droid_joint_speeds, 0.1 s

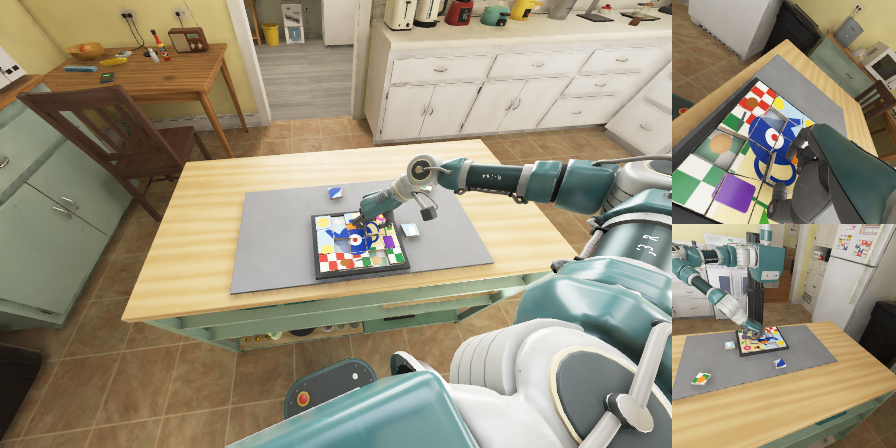R joints 92 76 -115 107 -62 45 117, 437 -249 42, 0 0 -100, 26 97 0, 20, tips 17 22 107, 17 70 108, 6 45 63, -10 43 56, -22 42 51. Torso joints 656. Base. Camera 121 -29 578, 55 -19 -81, -33 -94 0

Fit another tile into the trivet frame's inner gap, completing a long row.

[-0.08, -0.06, 0.03, -0.13, 0.22, 0.06, -0.14, 0.95, 0.000, 0.000, 0.000, 0.000, 0.000, 0.000, 0.000, 0.000, 0.000, 0.000, 0.000, 0.000, 0.000, 0.000, 0.000, 0.000, 0.000, 0.000, 0.00]
